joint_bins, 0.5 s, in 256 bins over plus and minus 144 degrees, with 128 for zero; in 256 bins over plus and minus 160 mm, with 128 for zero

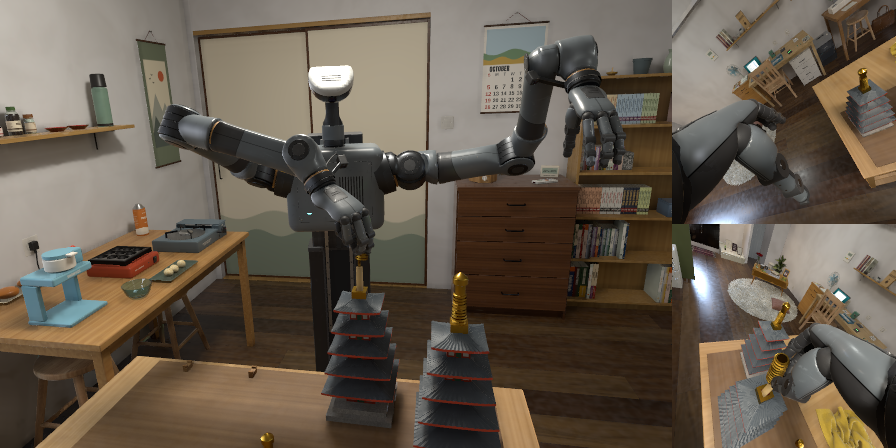R joints 114 60 -96 119 88 -39 59, 532 58 382, -8 18 -98, 82 57 4, 11, tips 19 31 123, 25 63 125, 6 54 121, -14 43 57. L joints 28 92 17 95 90 -97 12, 495 505 546, 0 -1 -100, -100 0 0, 96, tips 17 13 122, 29 -106 123, 6 -107 125, -18 -107 121. Torso joints 693. Base. Camera 1400 43 681, -96 -3 -28, -2 100 -4

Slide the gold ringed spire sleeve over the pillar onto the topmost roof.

128 128 128 128 128 128 129 1 127 128 129 128 129 129 128 128 129 128 128 128 127 128 129 128 128 128 128 255 128 128 128 128 128 128 128 128 128 128 128 128 128 128 128 128
